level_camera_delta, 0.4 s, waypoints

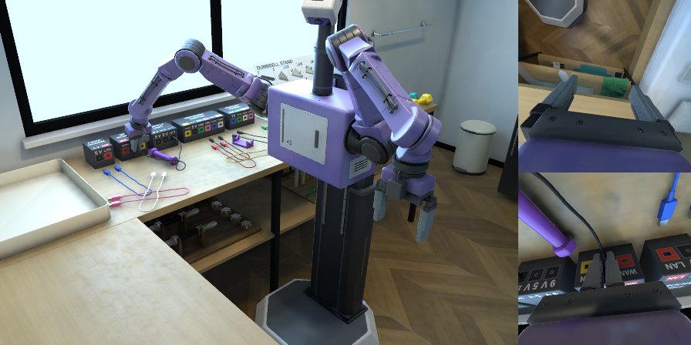R -503 744 1715, -26 91 31, -76 0 -64, 11. L 298 523 804, 0 100 0, 65 0 -76, 94. Base. Camera 801, 0 45 89, 100 0 0

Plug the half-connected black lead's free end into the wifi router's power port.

R502498498499501499515 L501501499500500500500 B500500500
